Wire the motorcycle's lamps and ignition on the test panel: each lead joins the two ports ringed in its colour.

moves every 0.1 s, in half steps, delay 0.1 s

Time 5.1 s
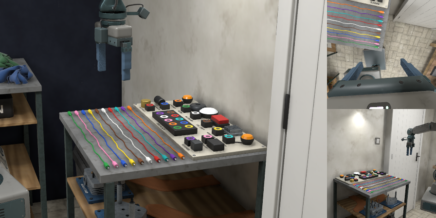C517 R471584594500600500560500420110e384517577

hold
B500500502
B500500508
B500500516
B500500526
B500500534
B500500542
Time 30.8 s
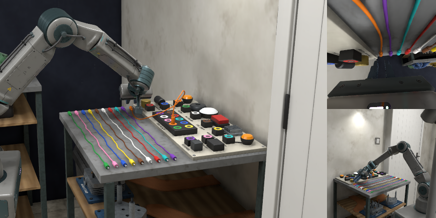C517 R472644737479557579403500474019e426562645

R496528500
R497530499
R501526497
R500518500
hold
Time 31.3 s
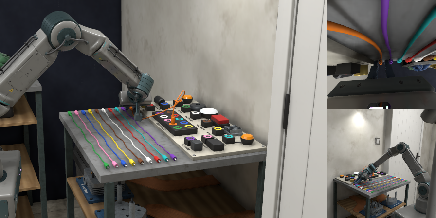C517 R472649737479557579403500474019e428564646

R500508500498500501482
hold
hold
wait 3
R504494498
R504476495
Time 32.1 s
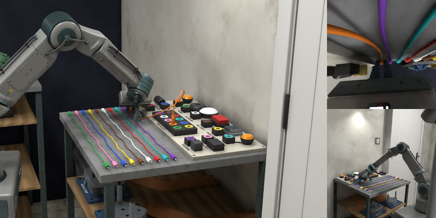C517 R471649737478557579403500474011e428564646

R501448488
R495426478497500499500
R490408463485500497500
R482398448469500491500
R467396432448498486500
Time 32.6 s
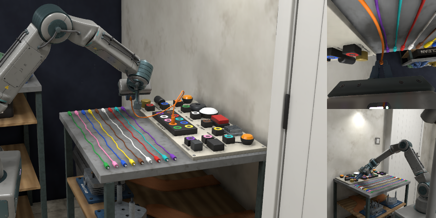C517 R471633731480563575403500474011e415553643

R462404418433498483500
R474408414422498480500
R500414426421496478500
R542438472426478475500
R576468521433456474500
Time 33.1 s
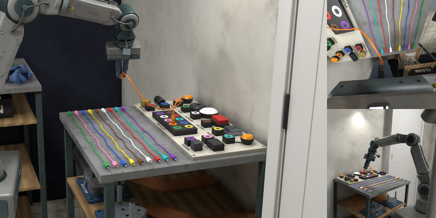C517 R466610712492596526404500471011e400547649

R595496557438440471500
R594506564444436466500
R589512564449432459500
R590520566454432454500
R594534568462428452500
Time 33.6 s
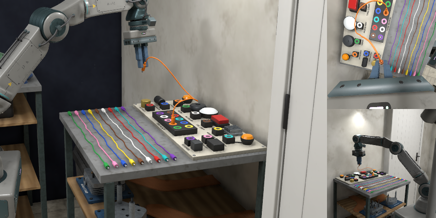C517 R488609726522596481432500427011e415569677

R598546567471424452500
R594566560483428466500
R584582553494440483500
R567588542498462496500
R544582529
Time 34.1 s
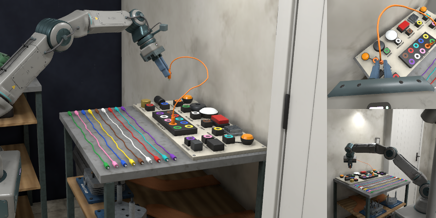C517 R509621739557581487478499402011e416574681

R525564518
R515546508
R505522502
hold
R500502500
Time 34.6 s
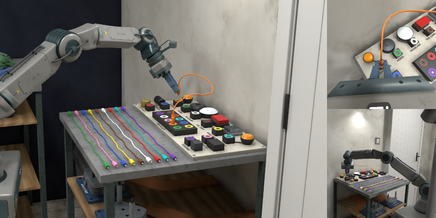C517 R516635743558581491485499401011e422582684

R500500500
hold
hold
hold
hold
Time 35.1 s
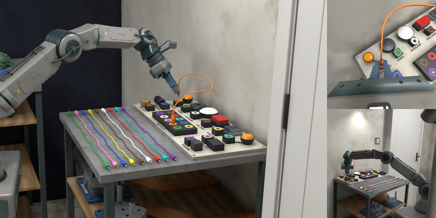C517 R516635744558581491485499401011e422582684

R500508500502500499500
R498516501
R498520501
R499520503
R500522500
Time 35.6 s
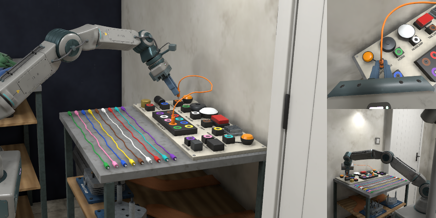C517 R515638744558581491485500401011e421582685

R500522500
R500528500
R501534502
R501534502
R501530502
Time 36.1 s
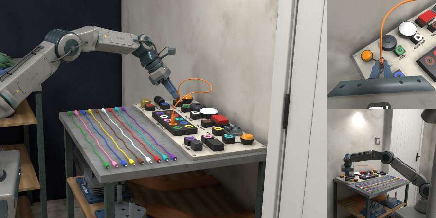C517 R515642744559580491485500401011e421582685

hold
hold
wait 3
R500516500
R500506500
R500502500
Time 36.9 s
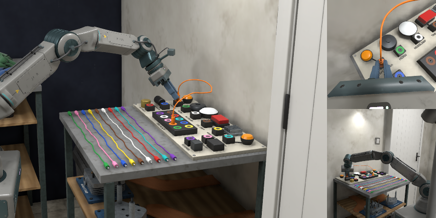C517 R515642744560580491485501401011e421582685

R500498500500500504510
R498498501501500502507
R498496501
R491486500
R481472503
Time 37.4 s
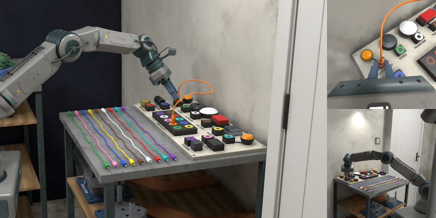C517 R515641744558581492485500401018e421582685

R465452502e482468487
R451436505e473456482
R433418501e458442479
R416408503501500502500
R402408494502508512500
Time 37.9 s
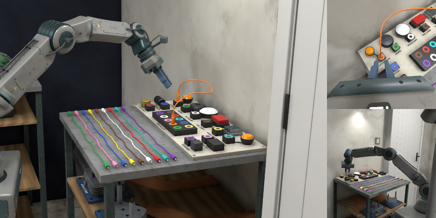C517 R505628745558581492485500401018e415573682

R399416487506518529500
R406438479512534550500
R413460475522546568500
R421488469530552575500
R423504465538552573500
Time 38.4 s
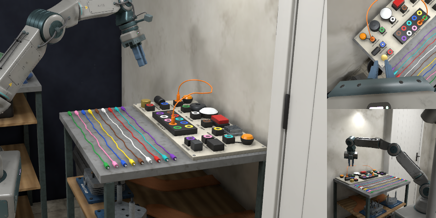C517 R479609741522597492461501408018e413567676

R431524466545552569500
R441540474549552565500
R460562487555552562500
R478574500561552556500
R494582505566550549500
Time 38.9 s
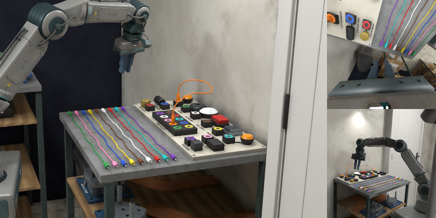C517 R465616735475593528427501431018e416558658

R503582505563548539500
R504582503550538526500
R505580502533526517500
R504566503
R503546501506506503500
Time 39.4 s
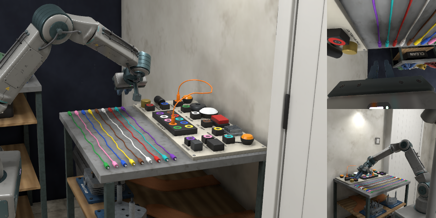C517 R464638736469558575407500462018e425561641

R500522500
R499508498500500500500
hold
hold
hold
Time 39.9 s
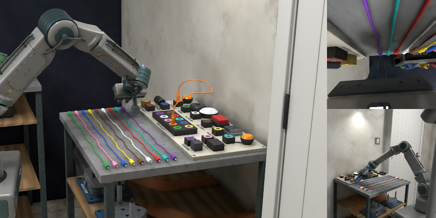C517 R464643736470557576407500463018e427562641

R504510500
R507522501
R506530499
R502528499
R499522498
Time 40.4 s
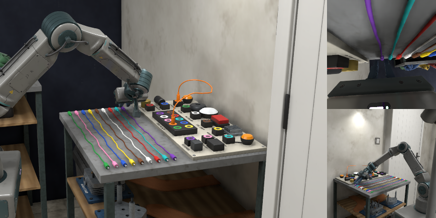C517 R465648736470557576407500463018e429564641

R500514500
R500506500
hold
R500502500500500500482
hold
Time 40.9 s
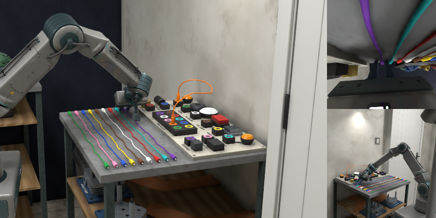C517 R465649736470557576407500463017e430565641

hold
hold
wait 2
R500486500
R502468499
R502444499494500497500
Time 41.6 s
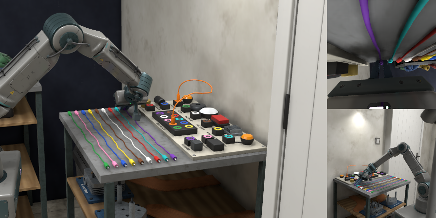C517 R465647736470557576407500463011e429564641

R504430498486500494500
R508418498460498484500
R515412494435498475500
R528412492418500468500
R543422482414500464500
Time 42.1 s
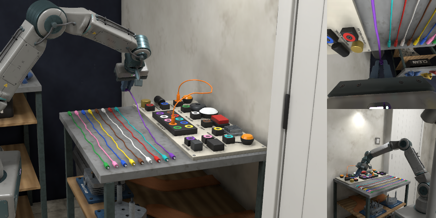C517 R468627735480586547408500462011e414555652

R558444468417490462500
R562464454419476461500
R559484440425462460500
R551494433430454455500
R545502422435448453500
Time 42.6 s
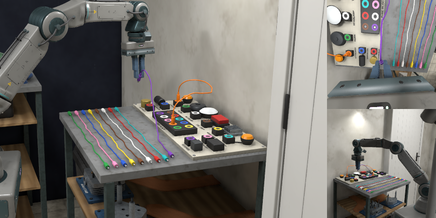C517 R482618723513598484419501441011e412562671

R544510419443446451500
R551530415462438461500
R557550419478434475500
R553564441490452489500
R539568471498474496500
